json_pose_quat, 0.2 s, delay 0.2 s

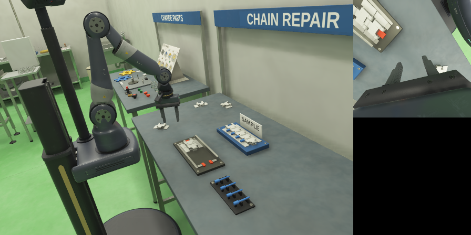R 355 -25 93, 1 -1 -100, -90 44 -1, 55. Base. Camera 58 -1118 614, 26 87 -41, 92 -35 -15
{"arm": {"position": [0.355, -0.025, 0.093], "rotation": [0.000, -0.528, 0.849, -0.006], "gripper": 0.055}, "base": [0.000, 0.000, 0.000]}

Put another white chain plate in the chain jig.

{"arm": {"position": [0.336, 0.086, 0.082], "rotation": [0.002, -0.422, 0.907, -0.004]}}
